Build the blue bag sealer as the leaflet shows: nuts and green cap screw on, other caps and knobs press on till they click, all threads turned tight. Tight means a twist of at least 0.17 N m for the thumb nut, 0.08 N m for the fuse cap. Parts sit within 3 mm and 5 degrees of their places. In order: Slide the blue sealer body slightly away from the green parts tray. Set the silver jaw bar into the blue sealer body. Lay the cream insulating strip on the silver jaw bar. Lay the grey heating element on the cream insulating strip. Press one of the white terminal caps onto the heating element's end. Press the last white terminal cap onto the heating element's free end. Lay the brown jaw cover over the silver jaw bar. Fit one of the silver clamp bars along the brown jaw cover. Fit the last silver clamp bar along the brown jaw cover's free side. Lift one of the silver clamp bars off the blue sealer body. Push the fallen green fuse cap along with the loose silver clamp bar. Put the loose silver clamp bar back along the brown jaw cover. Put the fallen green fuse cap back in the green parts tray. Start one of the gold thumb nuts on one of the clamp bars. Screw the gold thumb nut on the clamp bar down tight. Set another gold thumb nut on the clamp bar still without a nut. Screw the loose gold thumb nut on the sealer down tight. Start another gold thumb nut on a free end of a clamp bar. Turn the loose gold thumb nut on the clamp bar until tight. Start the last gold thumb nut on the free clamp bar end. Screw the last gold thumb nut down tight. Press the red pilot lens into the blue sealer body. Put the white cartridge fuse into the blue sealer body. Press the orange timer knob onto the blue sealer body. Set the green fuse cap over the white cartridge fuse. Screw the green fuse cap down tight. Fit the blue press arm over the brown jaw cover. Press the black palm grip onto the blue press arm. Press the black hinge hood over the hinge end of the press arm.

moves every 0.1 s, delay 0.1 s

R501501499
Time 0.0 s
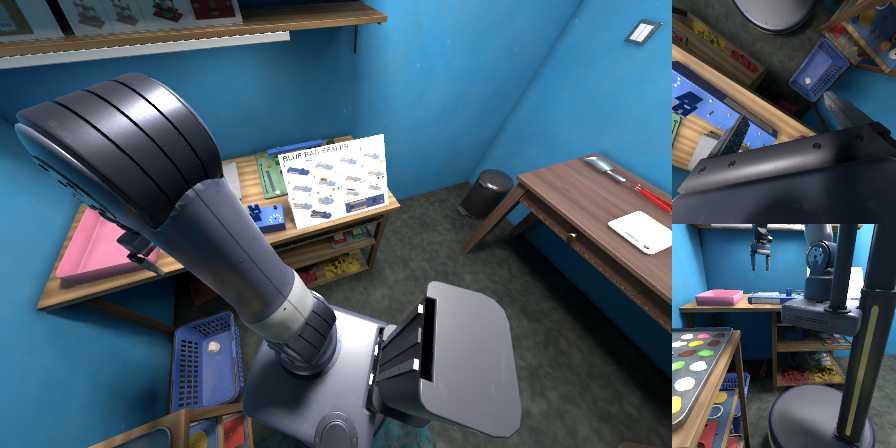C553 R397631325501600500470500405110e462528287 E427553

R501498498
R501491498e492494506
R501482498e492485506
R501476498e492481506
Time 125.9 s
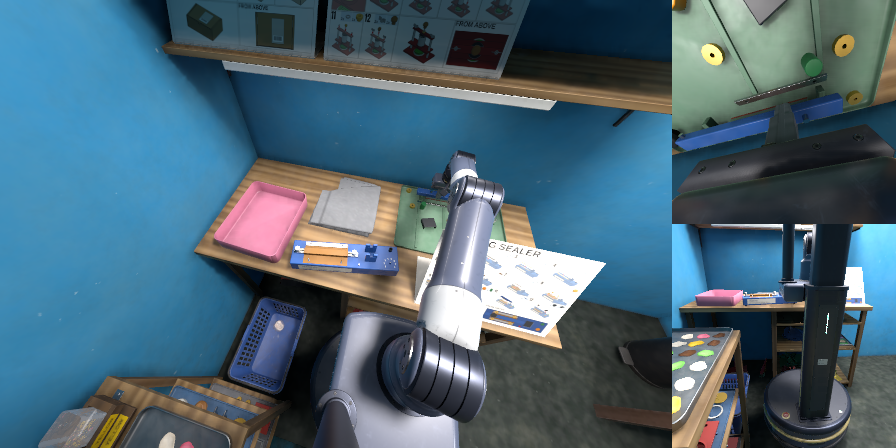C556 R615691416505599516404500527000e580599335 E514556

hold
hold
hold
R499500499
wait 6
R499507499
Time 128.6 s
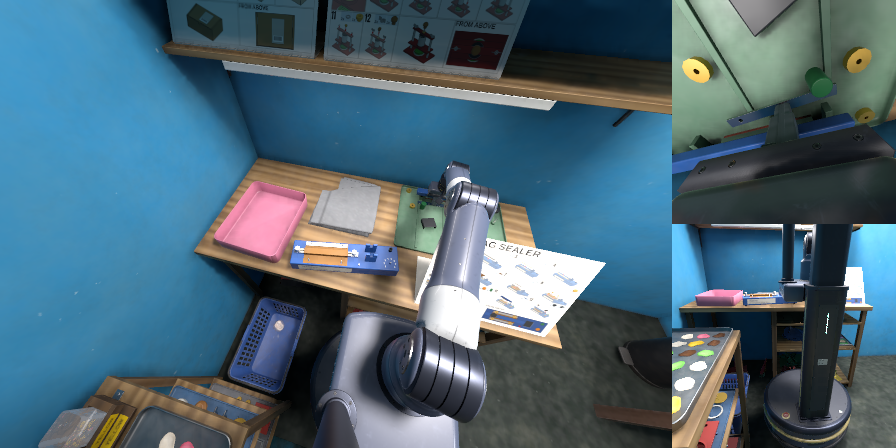C556 R614702414504598517403500526000e581604336 E514556

hold
hold
hold
hold
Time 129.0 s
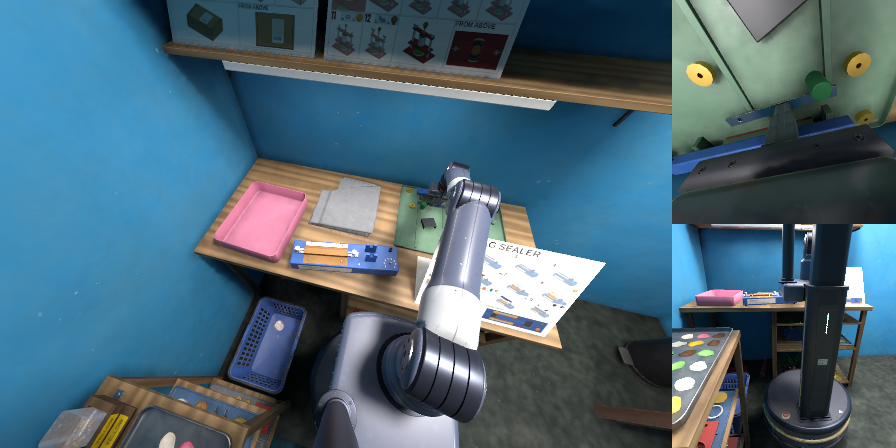C556 R613702413504598517403500526000e581603336 E514556

hold
R500497498500500500522
R500493498500498500500
R500488499499489499500
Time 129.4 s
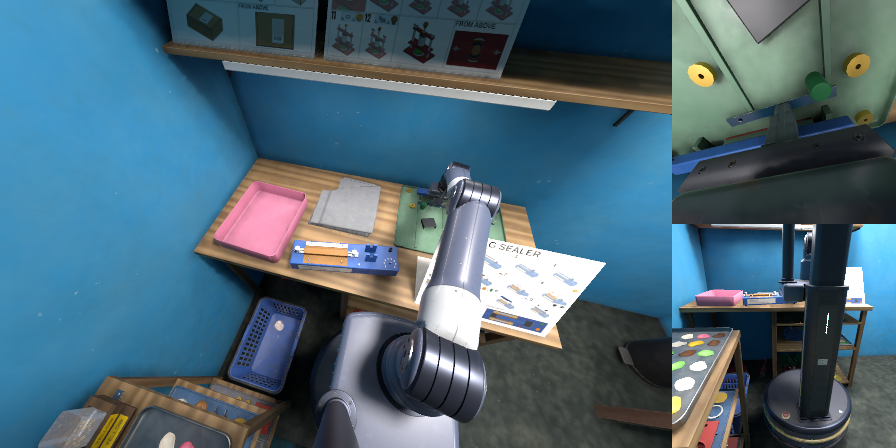C556 R613700413504599517403500525007e581601335 E514556

R500486499497478498500
R500487498496467498500
R500490497496461497500
R501491497496459496500
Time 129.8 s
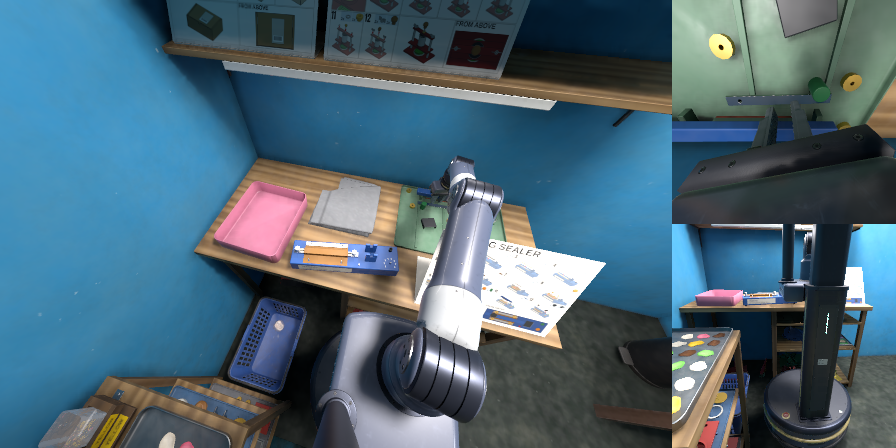C556 R613696412500599513402503480022e581601335 E514556

R501491498497458495500
R501491498498458495500
R501491498498458495500
R502491498499458494500
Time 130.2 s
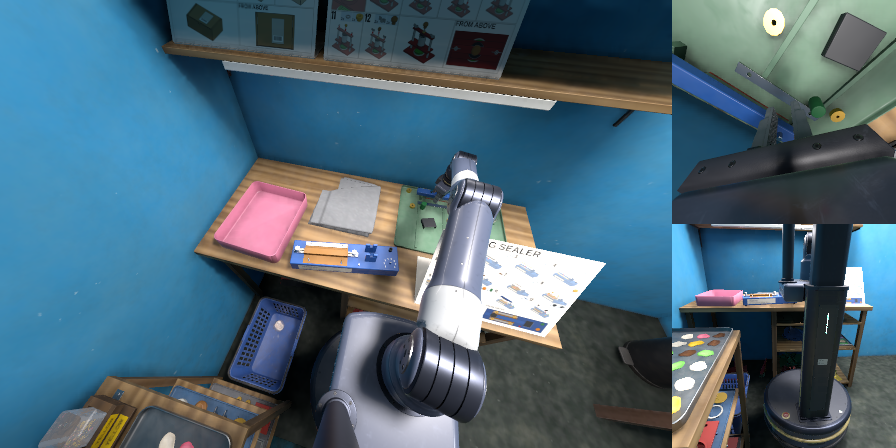C556 R614692412501600509433507427022e581602335 E514556

R502492498500460494500
R502496499500468496500
R502501499500478497500
R501502499500489499500
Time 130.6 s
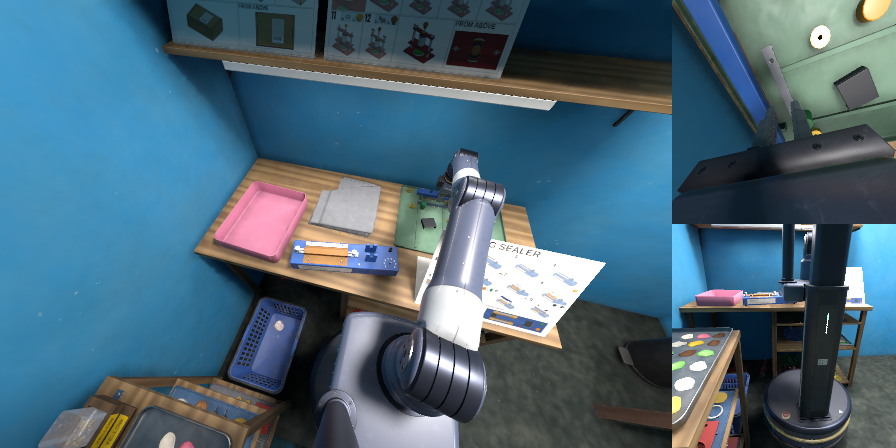C556 R615691412502600509475510404022e581600335 E514556

hold
hold
hold
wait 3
R500509498
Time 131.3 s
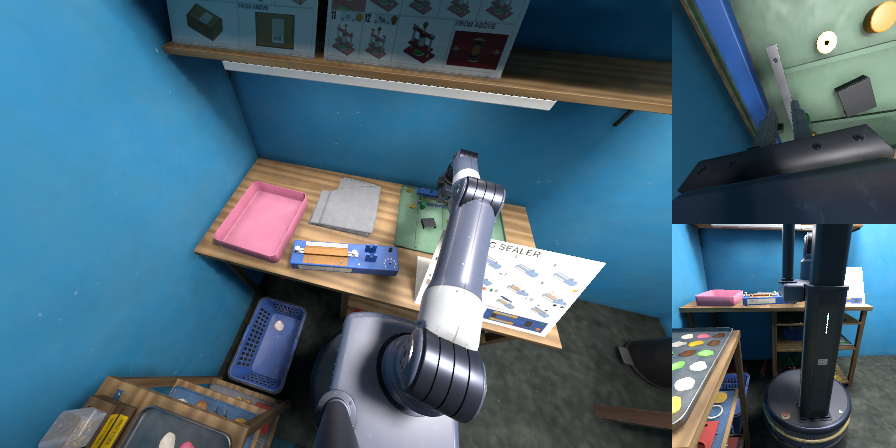C556 R615691412502600510477510403022e581600335 E514556

R500519498
R500523498
R500521499501500499500
R500516500
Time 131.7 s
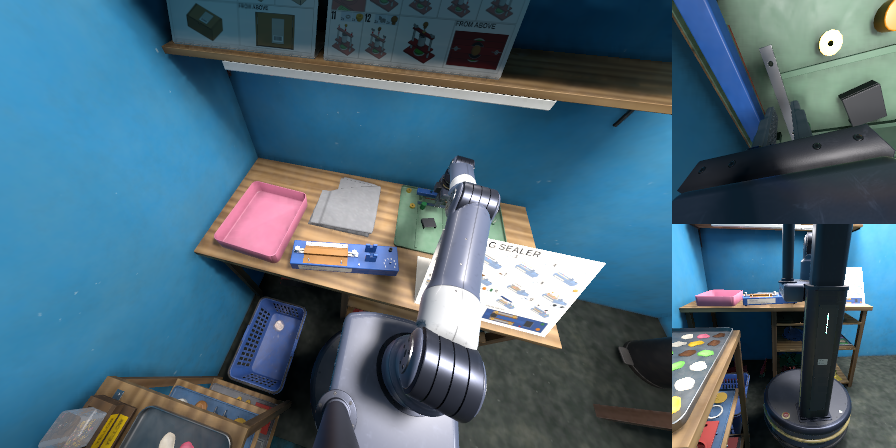C556 R615700411502599510477510403022e581606335 E514556

R500511500
R500505499
hold
hold
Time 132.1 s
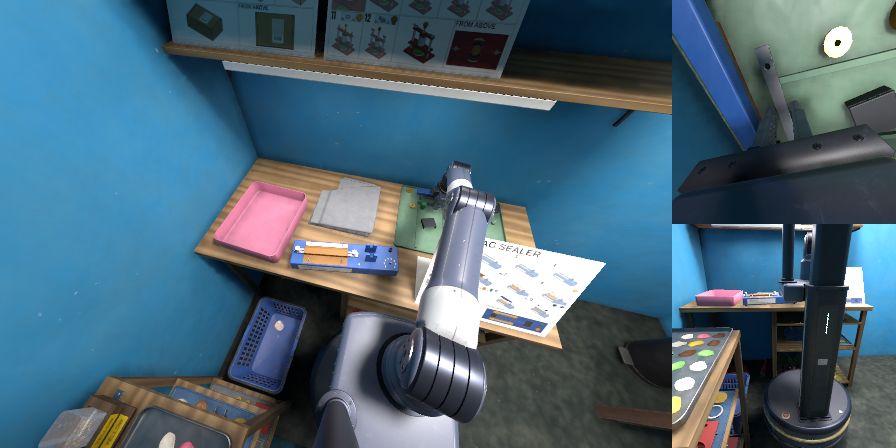C556 R615703411503599510478511403022e581608336 E514556

hold
R500499500500500500478
hold
R500499499
hold
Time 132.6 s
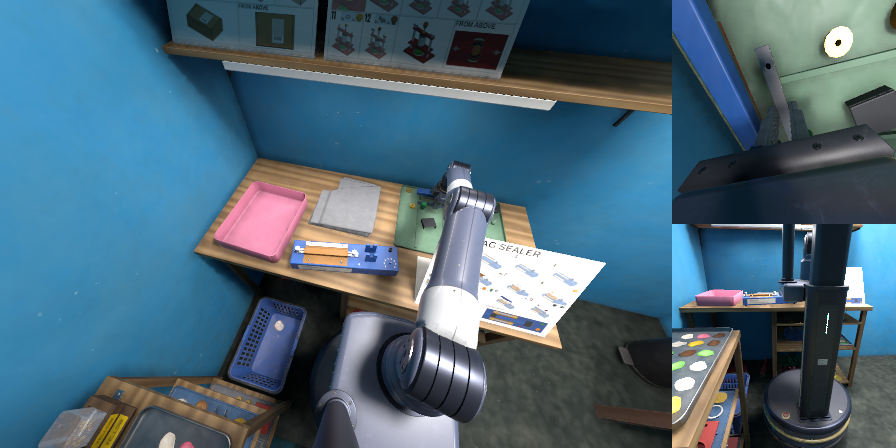C556 R615703412503599510478511403016e581609336 E514556

hold
hold
hold
R500485499
